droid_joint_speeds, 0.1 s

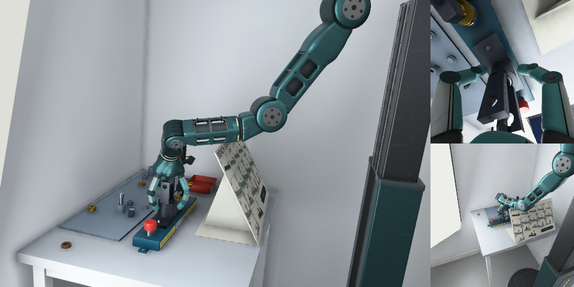R joints -22 25 57 -40 -78 -92, 516 105 79, 0 1 -100, -52 85 1, 64, tips 0 -40 152, 35 20 153, -35 20 153. Torso joints 839. Base. Camera 125 1152 563, 23 -94 -25, -96 -25 8

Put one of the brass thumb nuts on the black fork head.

[0.00, -0.07, 0.39, 0.04, -0.24, -0.21, 0.56, 0.000, 0.000, 0.000, 0.000, 0.000, 0.000, 0.000, 0.000, 0.000, 0.000, 0.000, 0.000, 0.00]
